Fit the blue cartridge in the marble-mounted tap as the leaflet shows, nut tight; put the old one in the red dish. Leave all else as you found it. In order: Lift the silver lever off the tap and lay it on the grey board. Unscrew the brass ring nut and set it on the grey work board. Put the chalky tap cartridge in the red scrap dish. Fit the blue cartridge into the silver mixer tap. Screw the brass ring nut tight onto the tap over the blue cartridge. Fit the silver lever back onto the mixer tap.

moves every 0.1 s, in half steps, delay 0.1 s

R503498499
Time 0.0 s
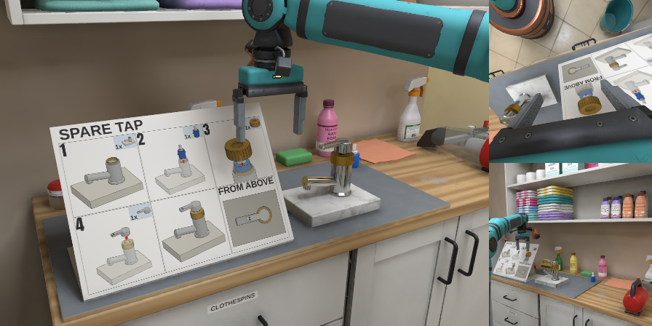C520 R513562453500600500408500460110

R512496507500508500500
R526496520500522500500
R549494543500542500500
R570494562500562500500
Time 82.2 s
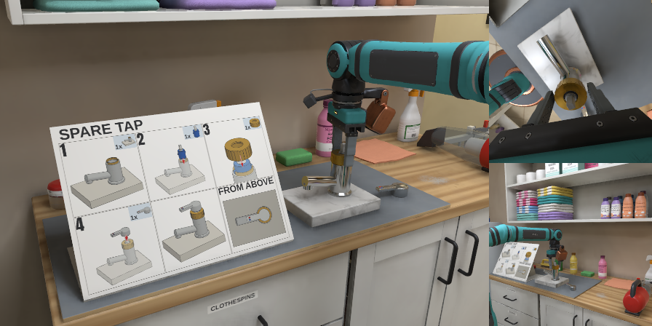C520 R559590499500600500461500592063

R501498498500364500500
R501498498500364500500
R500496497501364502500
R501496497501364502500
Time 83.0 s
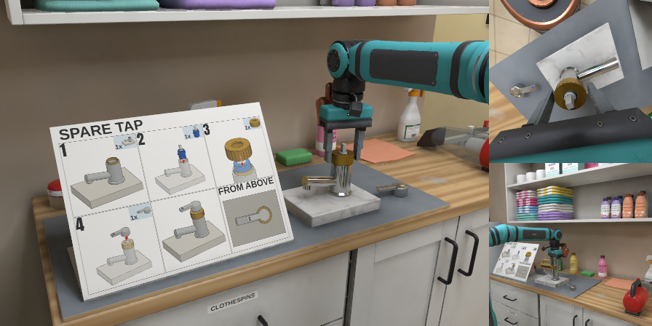C520 R559590499500600500409500458063

R501498498500364500500
R501498499500364500500
R500498497500364500500
R501498497500364500500
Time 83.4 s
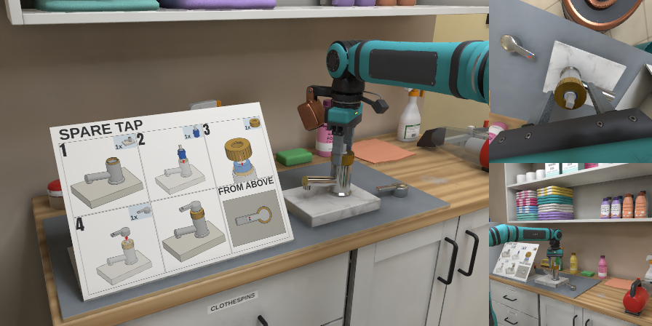C520 R559590499500600500468500405063

R502498498500364500500
R502496498500364500500
R500498500500364500500
R500498500500374500500
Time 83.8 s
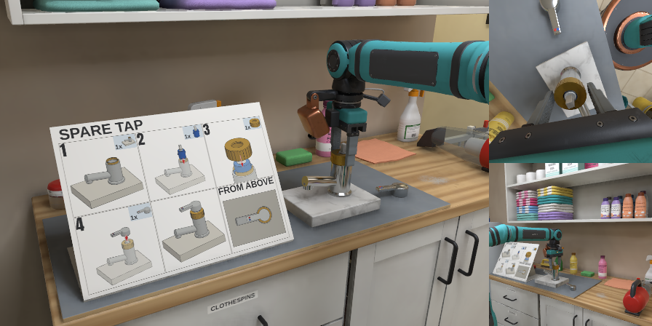C520 R559590499500600500546500411063

R501498498500388500500
R501498499500418500500
R500498497500452500500
hold
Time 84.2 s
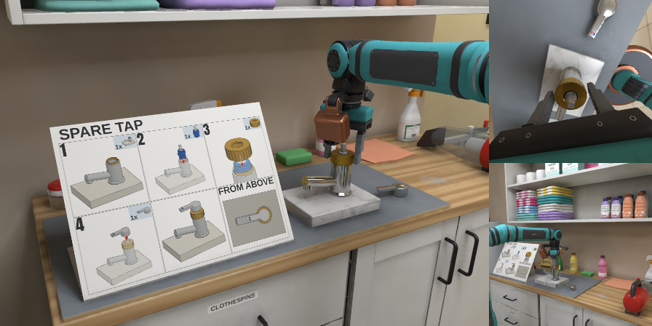C520 R559590499500600500589500455063

hold
hold
R501496497500502500460
R502496499500500500460
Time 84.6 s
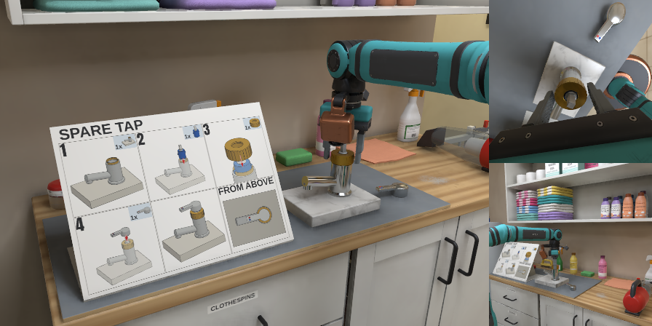C520 R558590499500600500591500459063

R502498499500500500460
R500498500500500500490
R500498500500506500490
R500498500500530500490
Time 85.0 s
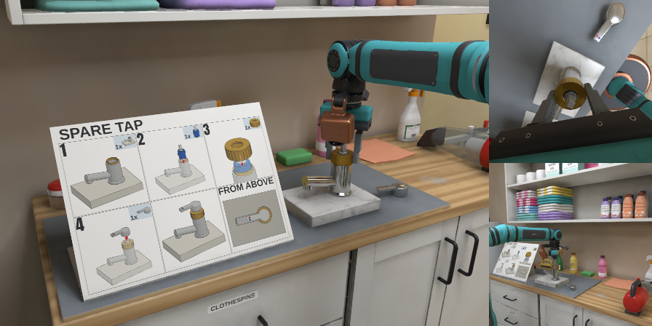C520 R559590499500600500591500459052

R500498500500560500500
R500498500500594500500
R500498500500618500500
R500498500500632500500
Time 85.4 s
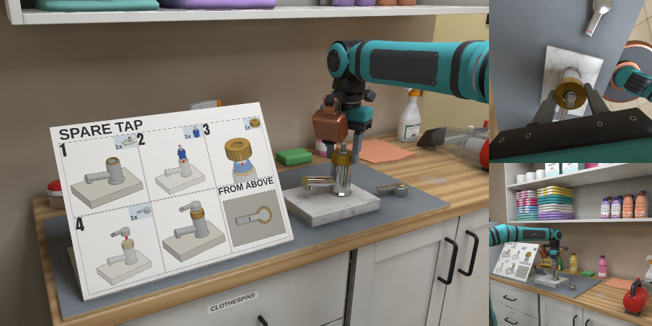C520 R559590499500600500570500429052

R501498498500636500500
R501500498500638500500
R501500498500638500500
R500500498500636500500
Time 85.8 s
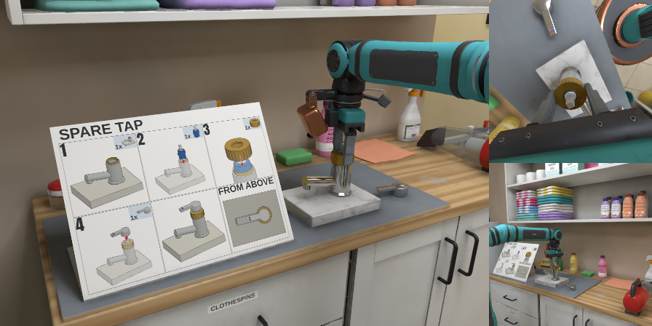C520 R559590499500600500498500400052

R500500498500636500500
R499500498500636500500
R501500497500636500500
R500500497500636500500
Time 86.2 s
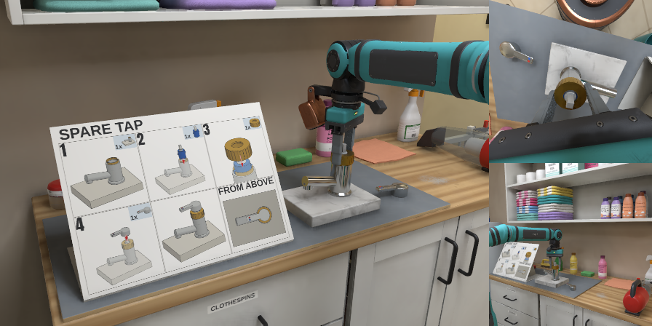C520 R559590499500600500426500432052

R500500497500636500500
R501500498500636500500
R500500498500636500500
R500500498500636500500
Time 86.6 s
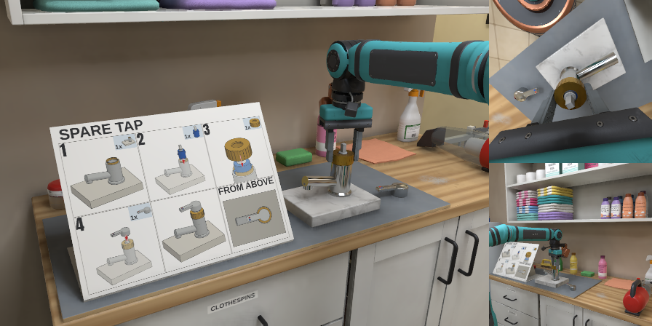C520 R559590499500600500400500506052

R500500498500636500500
R499500498500636500500
R499500498500636500500
R499500499500636500500
